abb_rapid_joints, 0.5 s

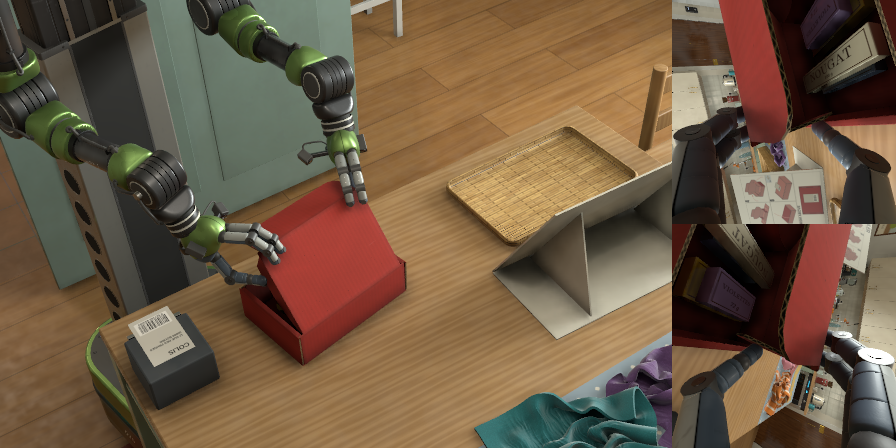R joints -9 -9 102 5 -69 -28, 535 -88 162, 76 47 -44, 30 33 89, 52, tips 0 -32 144, 12 41 147, -12 34 146. L joints -3 -10 103 8 -70 -34, 535 126 164, 77 -46 -43, -31 32 -89, 61, tips 0 40 146, 12 -39 147, -12 -37 147. Torso joints 792. Base. Camera 1490 -700 1293, -57 46 -68, 68 73 -7
T_ROB_R: MoveAbsJ [-9.1,-9.4,102.2,5.4,-69.2,-28.0], vmax, fine, tool0;
T_ROB_R: g_MoveTo 52.5;
T_ROB_R: Set_thumb [0.0,-32.3,144.1];
T_ROB_R: Set_index [11.5,40.7,147.1];
T_ROB_R: Set_middle [-11.5,33.9,146.1];
T_ROB_L: MoveAbsJ [-2.7,-10.1,103.1,7.9,-70.0,-33.7], vmax, fine, tool0;
T_ROB_L: g_MoveTo 61.0;
T_ROB_L: Set_thumb [0.0,39.9,145.8];
T_ROB_L: Set_index [11.5,-39.4,146.6];
T_ROB_L: Set_middle [-11.5,-36.9,146.6];
Set_torso [792.1];
Set_base [0.0,0.0,0.0];

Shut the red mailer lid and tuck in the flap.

T_ROB_R: MoveAbsJ [-3.7,-13.9,95.5,14.1,-47.0,-55.3], vmax, fine, tool0;
T_ROB_R: g_MoveTo 52.9;
T_ROB_R: Set_thumb [0.0,-35.1,144.6];
T_ROB_R: Set_index [11.5,36.0,146.1];
T_ROB_R: Set_middle [-11.5,34.2,147.1];
T_ROB_L: MoveAbsJ [4.7,-14.6,96.6,19.5,-49.5,-65.0], vmax, fine, tool0;
T_ROB_L: g_MoveTo 34.5;
T_ROB_L: Set_thumb [0.0,23.7,142.7];
T_ROB_L: Set_index [11.5,-27.5,144.6];
T_ROB_L: Set_middle [-11.5,-25.1,144.7];
Set_base [0.1,0.1,0.0];
